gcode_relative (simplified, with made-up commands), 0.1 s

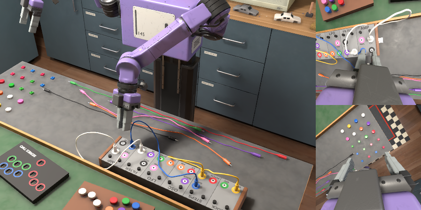R 354 -479 254, 39 -18 -90, -43 -90 0, 94. L 594 139 122, 40 8 -91, -31 -92 -22, 20. Base. Camera 1394 691 972, -70 -37 -62, -46 89 0

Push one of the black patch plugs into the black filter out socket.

T2 G91 G1 X-8.5 Y2.0 Z7.3 A2.5 B2.4 C-2.3 S20.0
